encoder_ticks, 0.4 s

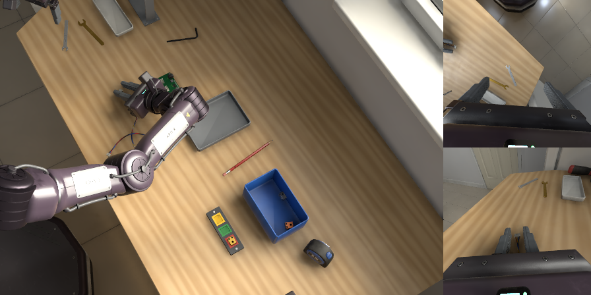R joints 42 31 -39 36 -75 23 171, 566 -186 722, 17 86 -48, 98 -20 0, 23. L joints 44 -16 0 68 -29 -115 38, 611 64 893, 0 0 -100, 0 100 0, 110. Torso joints 676. Camera -141 -678 2323, 38 10 -92, 37 -93 5
2531,2399,1609,2463,1200,2306,3994,23,2545,1861,2052,2820,1714,735,2482,110,676

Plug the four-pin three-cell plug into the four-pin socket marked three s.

2542,2390,1593,2434,1201,2318,3978,23,2545,1861,2052,2820,1714,735,2482,110,676
